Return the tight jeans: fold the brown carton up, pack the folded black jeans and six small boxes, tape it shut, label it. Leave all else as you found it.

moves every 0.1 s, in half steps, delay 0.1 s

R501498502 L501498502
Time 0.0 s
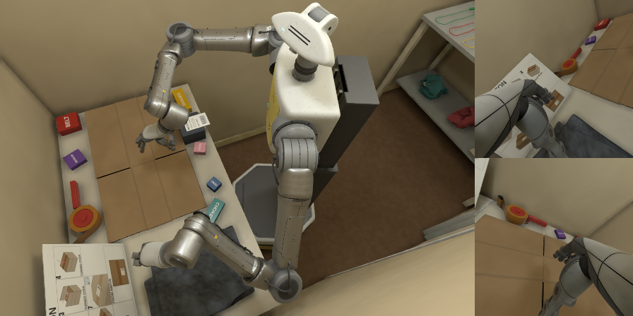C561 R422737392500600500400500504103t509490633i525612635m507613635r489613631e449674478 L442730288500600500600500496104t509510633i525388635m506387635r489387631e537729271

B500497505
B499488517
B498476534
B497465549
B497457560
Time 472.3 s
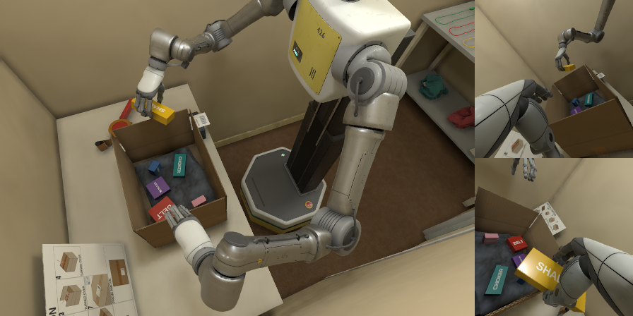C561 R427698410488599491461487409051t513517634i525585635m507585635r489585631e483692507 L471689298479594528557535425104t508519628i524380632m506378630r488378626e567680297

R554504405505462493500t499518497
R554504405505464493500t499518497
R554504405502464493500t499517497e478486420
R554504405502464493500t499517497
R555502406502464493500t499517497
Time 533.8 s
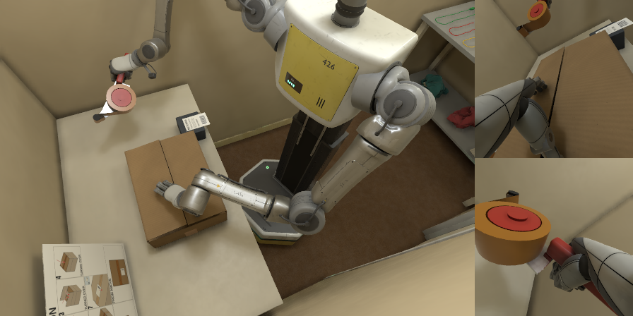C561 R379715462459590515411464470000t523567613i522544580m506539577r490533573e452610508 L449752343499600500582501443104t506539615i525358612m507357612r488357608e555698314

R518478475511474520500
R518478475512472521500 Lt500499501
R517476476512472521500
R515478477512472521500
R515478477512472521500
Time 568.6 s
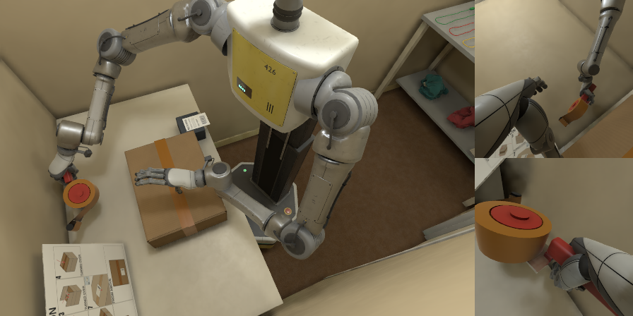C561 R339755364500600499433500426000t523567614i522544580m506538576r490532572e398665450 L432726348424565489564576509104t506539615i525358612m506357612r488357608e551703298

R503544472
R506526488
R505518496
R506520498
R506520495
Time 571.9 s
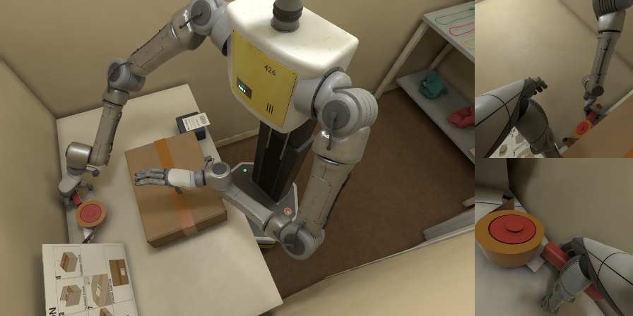C561 R340775356500600500432500426042t512509634i526570616m506564618r488555614e404678433 L432726348424565489564576509104t506539615i525358612m506357612r488357608e551703298

Rt499492499i498508497m500502505r500506505
Rt502511500i497508497m500508506r501512506
Rt503518500i496515504m501514507r501515507
R504496502i496502504m500509505r500511505
Ri497493503m500506504r500507504
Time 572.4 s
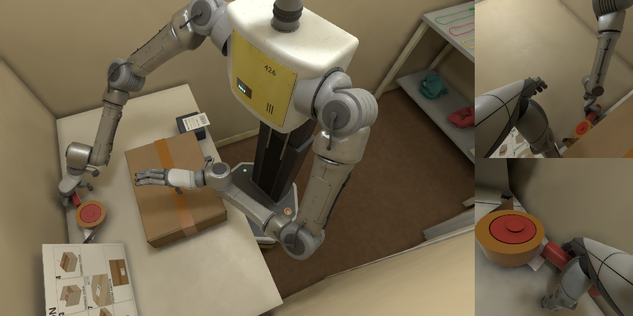C561 R340775356500600500432500426047t512513634i524579617m506573627r489571623e404678433 L432726347424565489564576509104t506539615i525358612m506357612r488357608e551703298

Ri499493503m500505504r500506504
Ri503492503m500504504r500505503
Ri503492503m501504504r500505503
Ri503492502r500505503
Ri503495503m500502501
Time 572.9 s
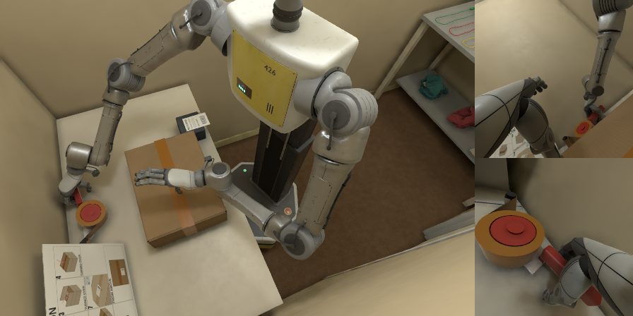C561 R340775356500600500432500426042t513518634i524573623m506581634r489580629e404678433 L432726348424565489564576509104t506539615i525358612m506357612r488357608e551703298

Ri504504504
Ri503514504
Ri498517503
Ri497510503
Ri497499503
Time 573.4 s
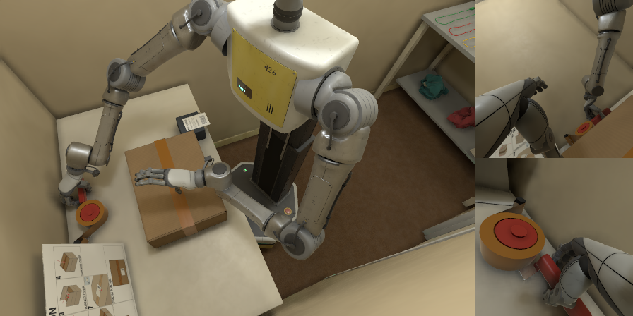C561 R340775356500600500432500426047t513518634i528581629m506583635r489584632e404678433 L432726347424565489564576509104t506539615i525358612m506357612r488357608e551703298

Ri499492502
Ri499495502
Ri500499502
Ri500502502
Ri500504502
Ri500503501
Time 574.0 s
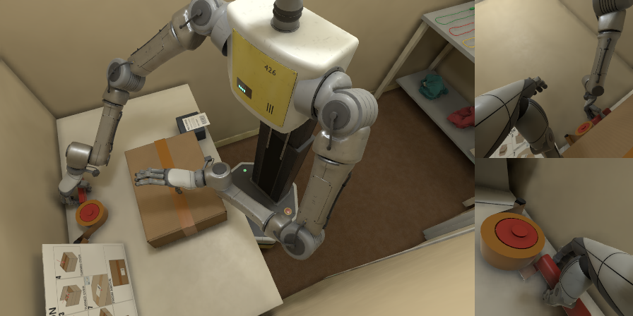C561 R340775356500600500432500426048t513518634i525582635m506583635r489584632e404678433 L432726347424565489564576509104t506539615i525358612m506357612r488357608e551703298

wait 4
R504476499
R504456499
R503448503
R504448502e479468522
R507448502e481466524
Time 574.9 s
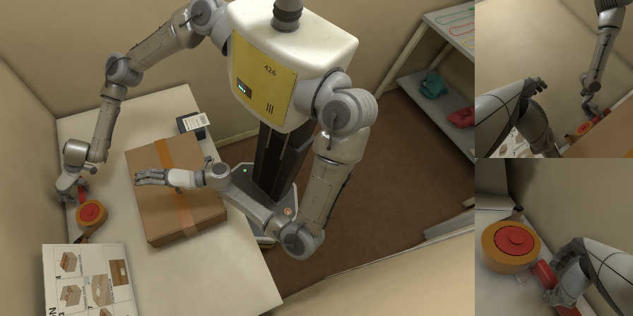C561 R340768356500600500432500426048t513518634i525583635m506583635r489584632e402674438 L432726347424564489564576509104t506539615i525358612m506357612r488357608e551703298

R511446507e483468529
R525436518e486466550
R541426531e490460570
R551422541e492456576
R555422543e494452572
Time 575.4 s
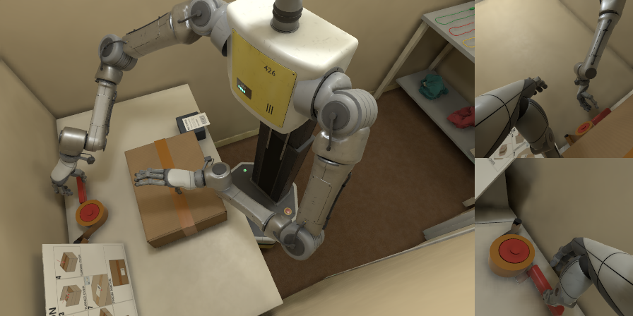C561 R344752360500600500432500426048t513518634i525583635m506583635r489584632e398665451 L432726347424565489564576509104t506539615i525358612m506357612r488357608e551703298

R555424543e496446568
R554424541e498446561
R553424540e501444558
R550430539e502444550
R533456525
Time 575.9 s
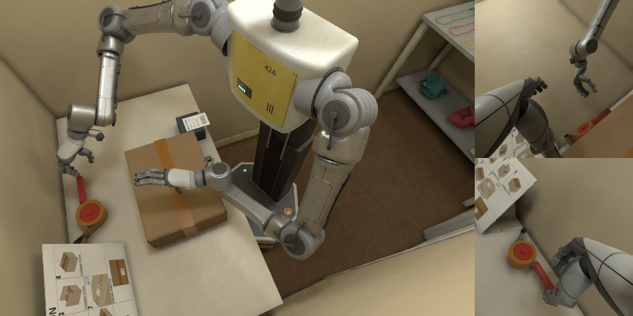C561 R358732371499600500432499426048t513518634i525583635m506583635r489584632e398652471 L432726347424565489564576509104t506539615i525358612m506357612r488357608e551703298

hold
R503498500
hold
hold
hold
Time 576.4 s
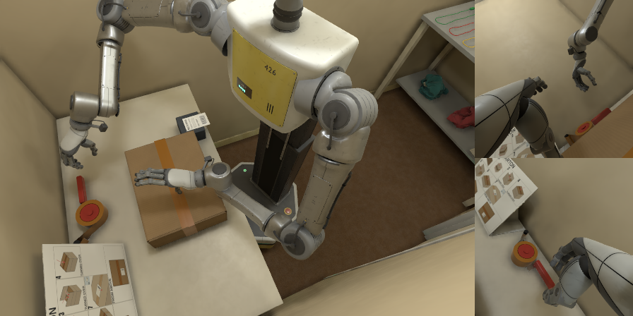C561 R362727374500600500432500426048t513518634i525583635m506583635r489584632e398647475 L432726347424565489564576509104t506539615i525358612m506357612r488357608e551703298

hold
R501498502
hold
hold
hold
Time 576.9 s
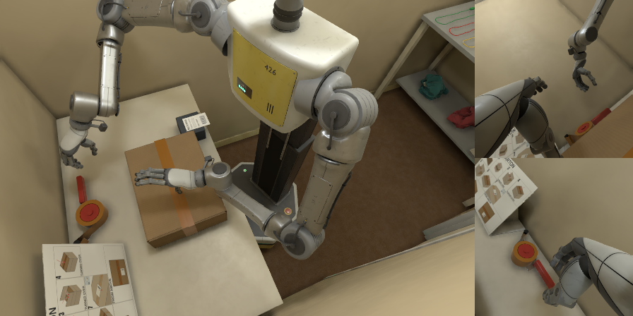C561 R362727375500600500432500426048t513518634i525583635m506583635r489584632e398647475 L432726348424565489564576509104t506539615i525358612m506357612r488357608e551703298

hold
Rt500499500i500501500
Rt499493501i500508502m500505501r500502500
Rt497485501i500515502m500514501r500509501
Rt496478500i500524500m500522501r500518501
Ri500521498m500518501r500521501
Rt498489499m500516499r500518499
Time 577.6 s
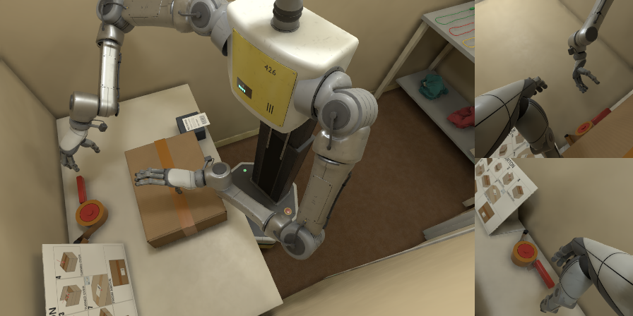C561 R362727375500600500432500426086t510500635i525605637m506601637r489597633e398647475 L432726347424565489564576509104t506539615i525358612m506357612r488357608e551703298

Rt499493499r500512498
hold
hold
B499501497
Rt500499500 B495506486
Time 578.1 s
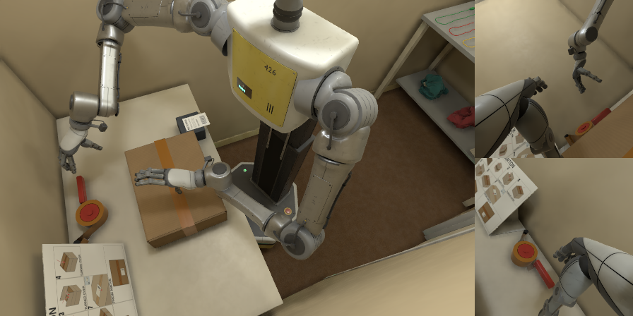C561 R362727375500600500432500426103t509491633i525612635m506612636r488613631e398647475 L432726348424565489564576509104t506539615i525358612m506357612r488357608e551703298

B490513472
B486521458
B482526446
B479531436
B477534430
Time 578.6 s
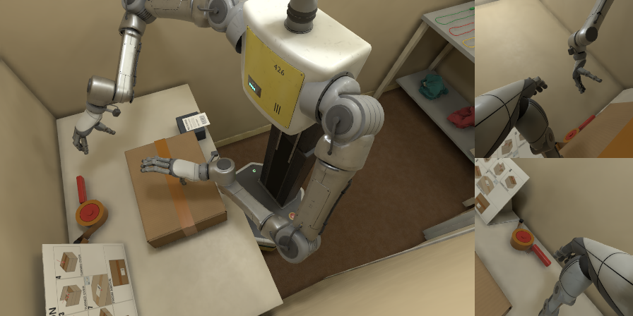C561 R370727398500600500423500437103t509490633i525612635m506612636r488613631e417646489 L436726361424564500564576500104t506539615i525358612m506357612r488357608e548703295

B476536427
B476535427
B477533431
B479530437
B482526446
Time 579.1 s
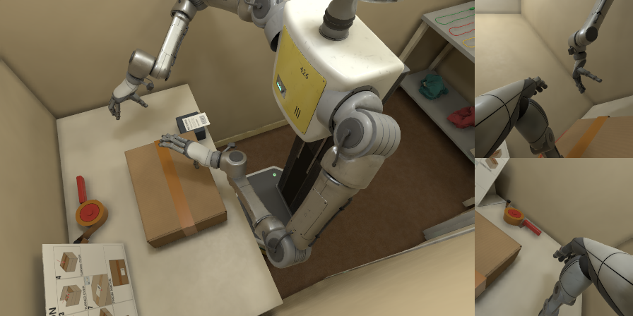C561 R395727435500600500409500459103t509490633i525612635m506612636r488613631e464647512 L449726383426564520562576483104t506539615i525358612m506357612r488357608e539703290

B486520459
B491513473
B496505488
hold
hold
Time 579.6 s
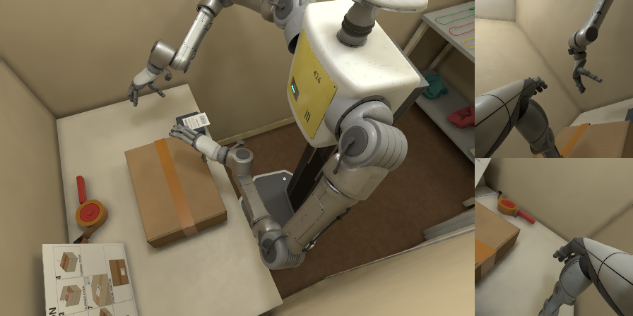C561 R408726449500600500405500469103t509490633i525612635m506612636r488613631e490647518 L456726390429564528560576476104t506539615i525358612m506357612r488357608e534703288

hold
hold
hold
hold
hold
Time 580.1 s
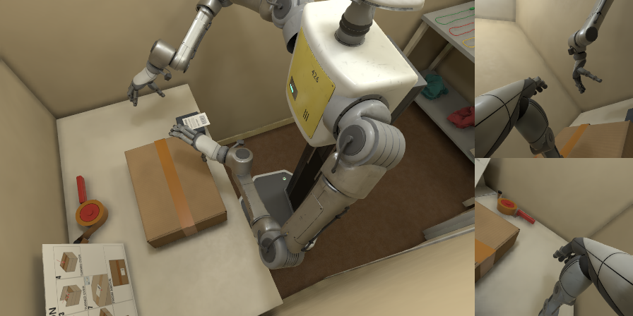C561 R408726449500600500405500469103t509490633i525612635m506612636r488613631e490647518 L456726391429564528560576476104t506539615i525358612m506357612r488357608e535703288

hold
hold
hold
L498496494500498500500
L484492480499492498500
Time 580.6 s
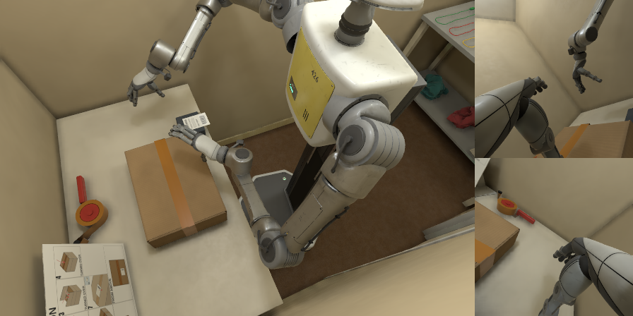C561 R408727449500600500405500469103t509490633i525612635m506612636r488613631e489647518 L455726391429565527560576476104t506539615i525358612m506357612r488357608e534703288

L463486463495486497500
L443482443491478495500
L430480420488470489500e500500503
L422480398486466483500e503502503
L424480381482464478500e500502503
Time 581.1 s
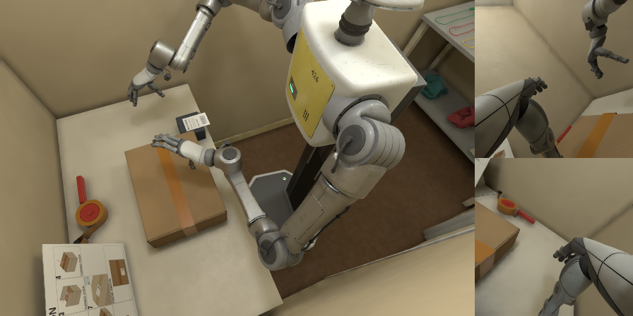C561 R408727449500600500405500469103t509490633i525612635m506612636r488613631e489647518 L441722375430571509569570483104t506539615i525358612m506357612r488357608e534702288

L432486369482464471500e497500503
L443492363483468463500e497500503
L460498362482476455500e497500503
L481502371487486452500e498500501
L498504386491498448500e497498500
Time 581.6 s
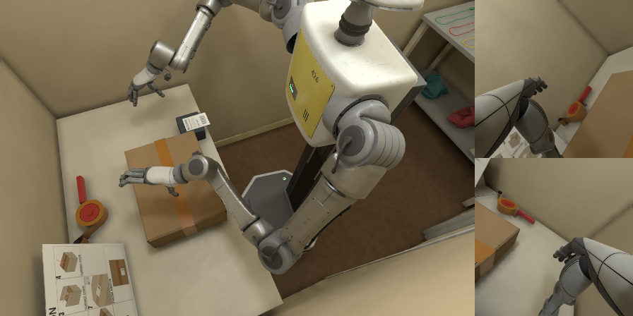C561 R408727449500600500405500469103t509490633i525612635m506612636r488613631e489647518 L427722340459589482591541494104t506539615i525358612m506357612r488357608e534702287

L514500406495512450500e497498500
L526494425501524453500e497498500
L533488442506534459500e497498497
L534480457510540468500e497498497
L536472468512544477500e497498497
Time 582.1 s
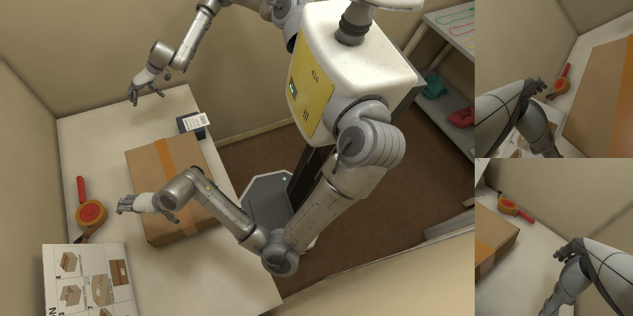C561 R408727449500600500405500469103t509490633i525612635m506612636r488613631e490647518 L433722319496599486597501474104t506539615i525358612m506357612r488357608e534702286

L535468479514544486500e497496497
L531466485512544493500e497496497
L528468487512538498500e497498497
L524472491510530500500e496498498
L518480493508522501500e496498498
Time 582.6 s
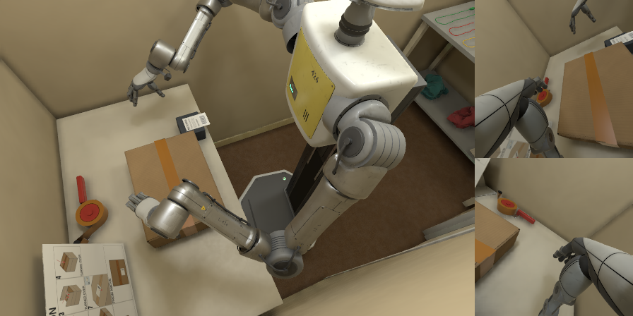C561 R408727449500600500405500469103t509490633i525612635m506612636r488613631e490647518 L441714315501600497579498439104t506539615i525358612m506357612r488357608e535702285

L510486497506514501500e494496499
hold
hold
hold
hold
R522496495502486506500t500503501i500498501m500497500r500496500
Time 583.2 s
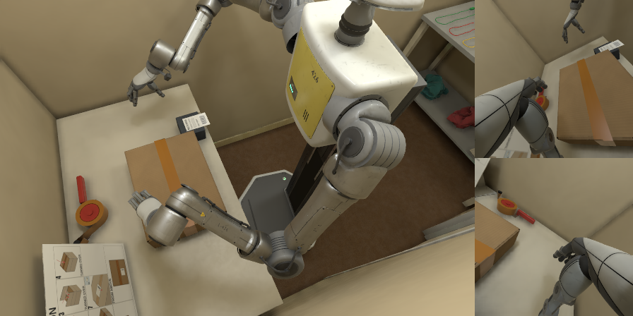C561 R408727449500600500405500469103t509490633i525612635m506612636r488613631e490647518 L443712314500600500574500433104t506539615i525358612m506357612r488357608e535701285

R543496493504470512500t501506501i500494501m500494500r500493500
R552498494506464513500t501509501i500491500m500491500r500490500
R551498492506464513500t502510500i500490500m500489500r500489500
R551500492506464513500t502509500i500491500m500489500r500489500
R549500494506464513500t501509500i500491500m500489500r500489500
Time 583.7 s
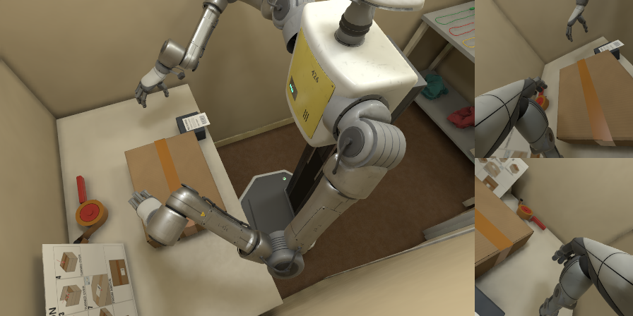C561 R416726448490599503415494447086t510499634i525602636m506603636r489602631e495645523 L443711314500600500574500433104t506539615i525358612m506357612r488357608e535701285

R549498494506464513500t502509500i500490500m500489500r500490500
R549498494506466513500t502510500i500491500m500489500r500489500
R551498492506466513500t502509500i500491500m500489500r500489500
R549500494506464513500t502509500i500490500m500489500r500489500
R549500494506464513500t502509500i500489500m500489500r500490500 L503498497
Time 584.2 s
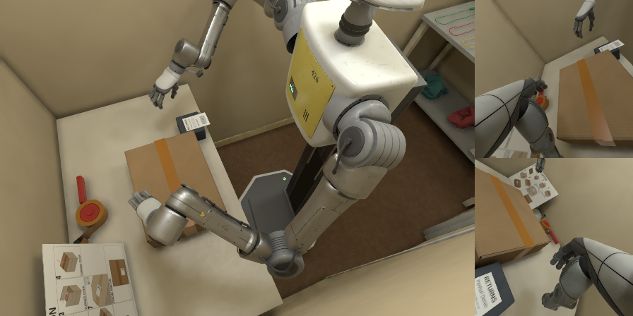C561 R429726446476597504438488422056t513514634i525587636m506585636r489585631e503643527 L443712314500600500574500433104t506539615i525358612m506357612r488357608e535701285

R549500494506464511500t502510500i500494500m500495500r500495500
R549498494507464512500t501508500i500494500m500495500r500496500
R547498495506464513500t501503500
R550500495504464512500t500499500m500499500
R549498497506466513500t500505499i500495499m500498499
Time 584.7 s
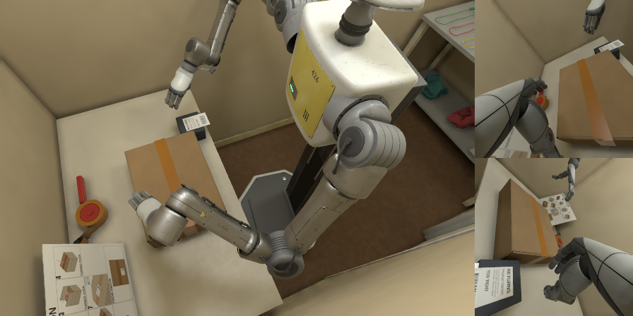C561 R441726445463593499469487406032t515526634i525575636m506574636r489575631e509640531 L443712314500600500574500433104t506539615i525358612m506357612r488357608e535701284

R547498495506466513500t500502500i500499500m500500499
R547500495506464513500
R547500495507464512500i500502500m500501500
R547500495507464512500
R549498497506464513500
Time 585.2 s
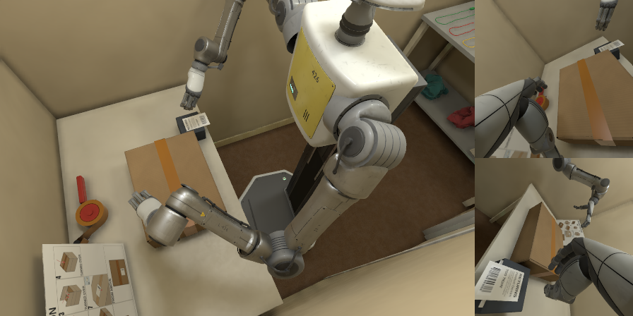C561 R453726443453588491503491400030t515527634i525573636m506574635r489574631e514637533 L443712314500600500574500433104t506539615i525358612m506357612r488357608e535701284

R549498497504464512500
R546498496506466513500
R543500496506468511500
R529500497505480506500
R510498500501492502500
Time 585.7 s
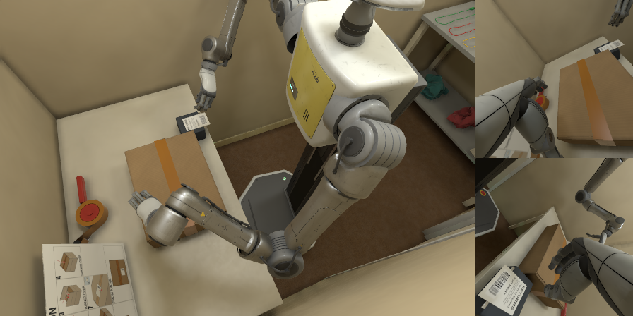C561 R464726442447582479535499406030t515527634i525574635m506574635r489574631e516633534 L443711314500600500574500433104t506539615i525358612m506357612r488357608e535701284

hold
hold
hold
hold
R511502504510492510500
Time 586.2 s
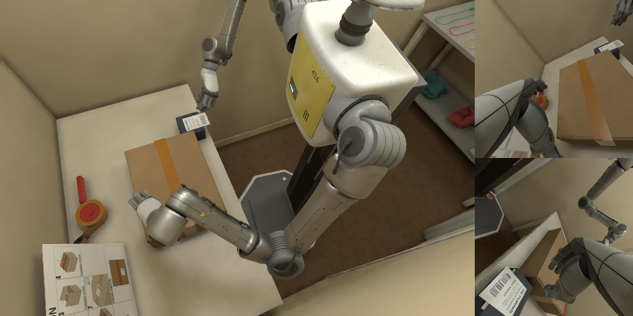C561 R465726442448582478539500408030t515527634i525574635m506574635r489574631e516632534 L443712314500600500574500433104t506539615i525358612m506357612r488357608e535701284

R520506509520482518500
R523506512522478521500
R523506512522478521500
R523506512522478521500
R523506512521478519500
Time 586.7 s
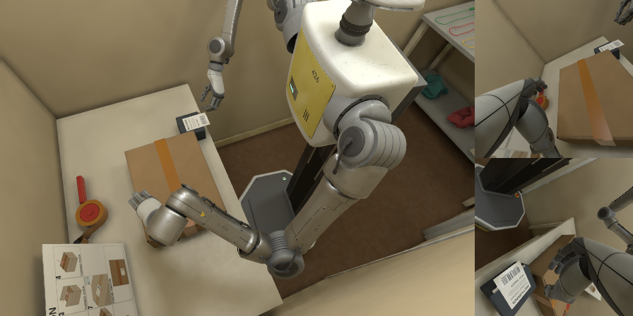C561 R470728445437576482551523417030t515527634i525574635m506574635r489574631e512627533 L443712314500600500574500433104t506539615i525358612m506357612r488357608e535701284

R523506515521478519500
R523506515524478519500
R523506515524478519500e453472477
R523508515524478519500
R523508515524480519500
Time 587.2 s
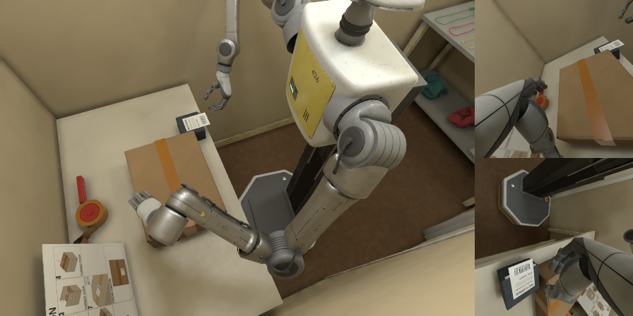C561 R474729449427566482560548436030t515527634i525574635m506574635r489574631e502619529 L443712314500600500574500433104t506539615i525358612m506357612r488357608e535701284

R525508515524480519500
R525508515522478521500e496514498
R523508515522478521500e503522500
R523508515522478521500e503524500
R524506514522480521500e503524500
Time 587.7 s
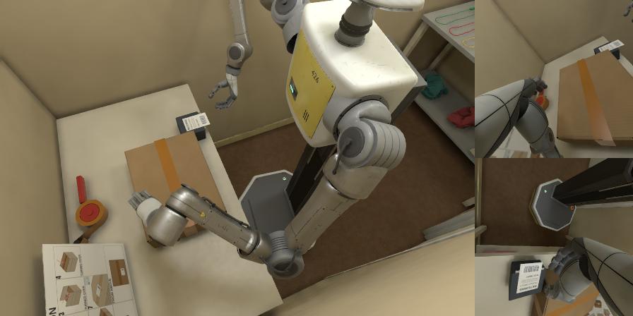C561 R479731453419555479559571461030t515527634i525574635m506574635r489574631e499621528 L443711314500600500574500433104t506539615i525358612m506357612r488357608e535702284

R523508515522480521500e508526504
R521508514522480521500e513530507
R521508514522478521500e514532504
R521510514522478521500e515536503
R519512513522480521500e514536504
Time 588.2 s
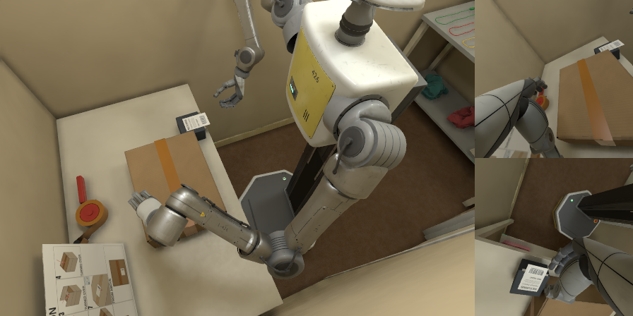C561 R484733457415544472548587488030t515527634i525574635m506574635r489574631e502628529 L443711314500600500574500433104t506539615i525358612m506357612r488357608e535701284

R516516513522480524500
R510528510519480526500
R502542506514484527500
R483566495504490527500
R465586485496496527500
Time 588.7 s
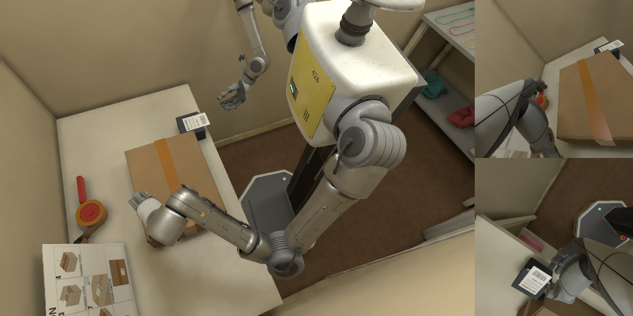C561 R486741459412529463528596509030t515527634i525574635m506574635r489574631e503640528 L443712314500600500574500433104t506539615i525358612m506357612r488357608e535701284

R454594478491500528500e481604454
R454586478490502523500e484594451
R469552484493502513500
hold
R503500500502500499500
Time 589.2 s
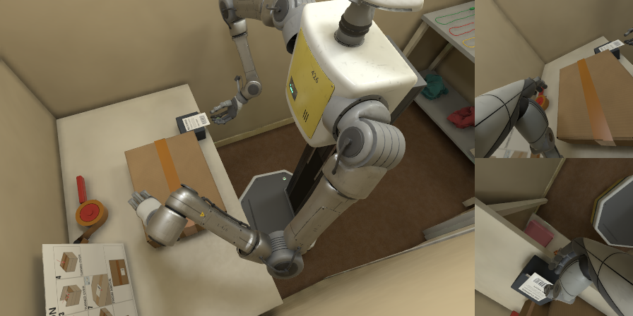C561 R475760455408508462508600502030t515527634i525574635m506574635r489574631e500664518 L442712314500600500574500433104t506539615i525358612m506357612r488357608e535702284

hold
R500498497
R489498493
R480500488
R474500487
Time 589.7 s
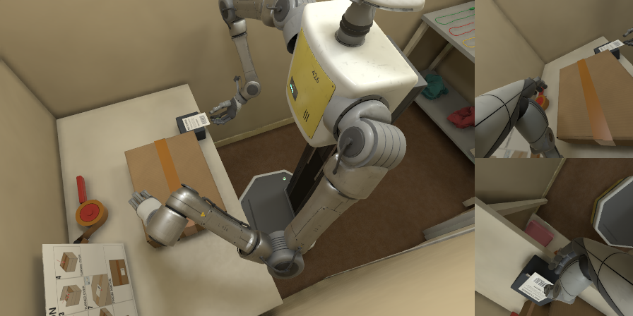C561 R474760454408509462508600503030t515527634i525574635m506574635r489574631e500664518 L443712314500600500574500433104t506539615i525358612m506357612r488357608e535702284

R474500487500502500500
R476500486
R479500486
R485498491
hold
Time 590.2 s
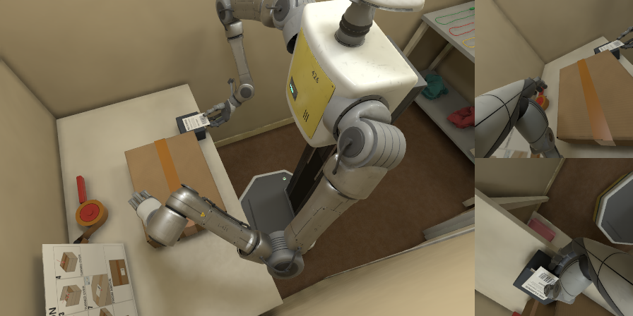C561 R467760451408509462508600503030t515527634i525574635m506574635r489574631e497664516 L443712314500600500574500433104t506539615i525358612m506357612r488357608e535702284

hold
hold
Rt501504500i500496500m500498501r500497500
Rt501505500i500495500m500496501r500496500
Rt501505500i500495500m500495500r500496500
Rt501504500i500495500m500494500r500496500
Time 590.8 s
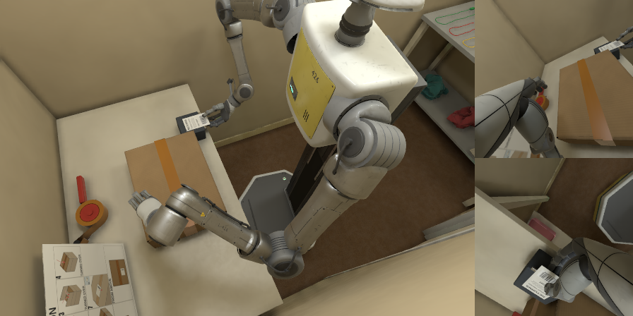C561 R466760451408509462508600503023t515531634i525570636m506571636r489571631e497664515 L443712314500600500574500433104t506539615i525358612m506357612r488357608e535702284

Rt501504500i500495500m500494500r500496500
Rt501504500i500495500m500495500r500496500
Rt501504500i500494500m500494500r500495500
Rt501504500i500494500m500494500r500495500
Rt501504500i500494500m500494500r500495500
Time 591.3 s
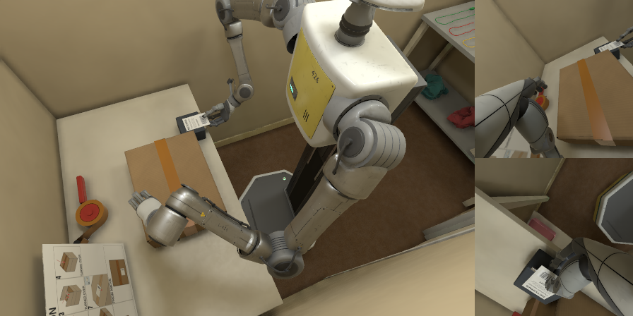C561 R466760451408509462508600503009t516537634i525562636m506563636r489565631e497664515 L443712314500600500574500433104t506539615i525358612m506357612r488357608e535702284

Rt501504500i500494499m500494499r500495500
Rt501504500m500495499r500495500
Rt501504500i500497500m500497500r500495500
Rt500501500i499500500m501500500r500495500
Rt501516494i498492497m500496498r500494500
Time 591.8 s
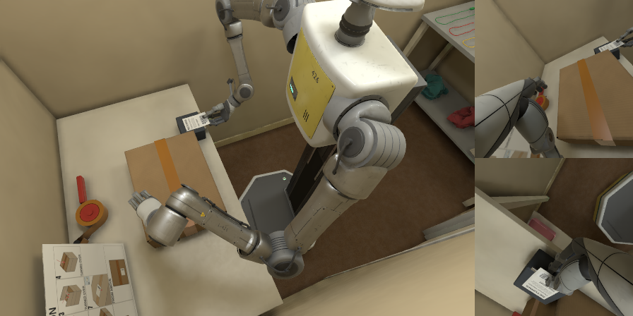C561 R467760451408509462508600503000t517541635i525556636m506556636r489557631e497664515 L443712314500600500574500433104t506539615i525358612m506357612r488357608e535702284

Rt504531484i496483491m499491494
Rt505540476i495477487m499487492
Rt505538478
R507494502t504534481i491480490
R511488504t504535480i493478488m496487493
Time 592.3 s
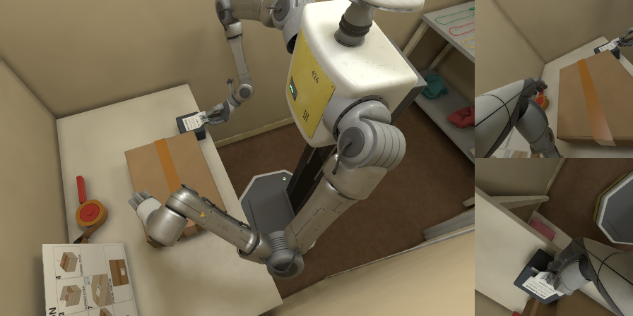C561 R466760451408509462508600503000t518546633i526555635m510556635r489552631e496664515 L443712314500600500574500433104t506539615i525358612m506357612r488357608e535702284

R518482506t504531484i494479490m496488494
R523476507t504531484i494479489
R532468510t504531484e506478513
R539454513502500499500t504532482i495478488m498487493
R544444516502500496500t505535481i495477488
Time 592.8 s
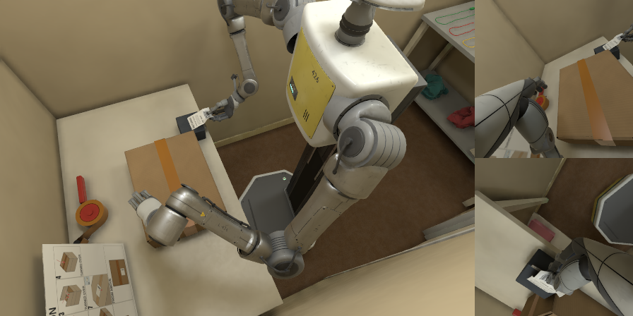C561 R472754453408510462509600503000t518545633i525555635m507556635r489552631e498661518 L443711314500600500574500433104t506539615i525358612m506357612r488357608e535701284

R548438518503500495500t505537479i494476487m499486492
R552434520503500495500t505537479
R554434518502500496500t505537479
R552434520502500496500t505536479m501487493
R552434520502500496500t505536479e523444525
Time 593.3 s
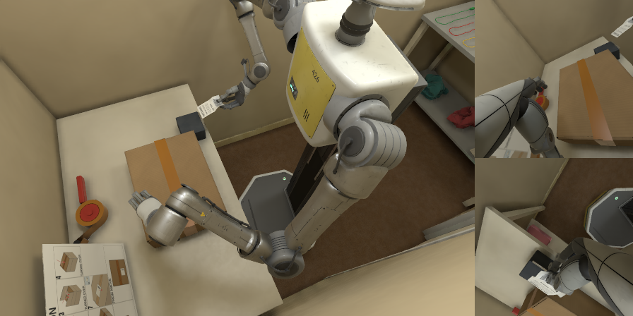C561 R485738458409516463515599506000t518545633i525555635m504555635r489552631e504648527 L443712314500600500574500433104t506539615i525358612m506357612r488357608e535701285

R552434520502500496500t504536479e533440528
R551434518502500496500t504536479i494475486e545436530
R541446513502500496500t504536479
R522472505t504536479
Rt504536480
